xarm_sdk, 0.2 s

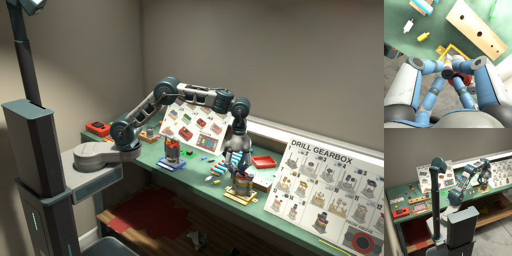R 375 -550 120, 0 0 -100, -14 -99 0, 30, tips 0 -24 157, 24 0 157, 0 25 157, -24 0 157. Base. Camera -603 -1081 791, 72 56 -41, 62 -78 1
arm.set_servo_cartesian([374.8, -550.5, 119.6, 179.8, -0.1, -7.8])
arm.set_gripper_position(158)
arm.move_thumb(0.0, -24.1, 157.2)
arm.move_index(23.9, 0.0, 157.1)
arm.move_middle(0.0, 24.6, 157.3)
arm.move_ring(-24.3, 0.0, 157.2)
base.move(0.0, 0.0, 0.0)

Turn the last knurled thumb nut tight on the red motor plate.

arm.set_servo_cartesian([374.7, -550.7, 119.7, 179.8, -0.1, 20.7])
arm.set_gripper_position(155)
arm.move_thumb(0.0, -23.7, 157.2)
arm.move_index(23.9, 0.0, 157.4)
arm.move_middle(0.0, 24.8, 157.2)
arm.move_ring(-23.7, 0.0, 157.1)
